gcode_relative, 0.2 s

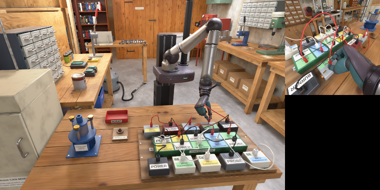R 527 94 94, 58 22 -78, 42 -91 6, 3, tips 16 33 124, 16 58 126, 7 44 65, -10 43 58, -21 41 52. Base. Camera 1284 -422 670, -88 14 -45, 16 99 -1

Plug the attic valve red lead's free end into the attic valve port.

G91 G1 X-0.1 Y0.4 Z-6.4 A0.0 B0.0 C0.0 S0.0
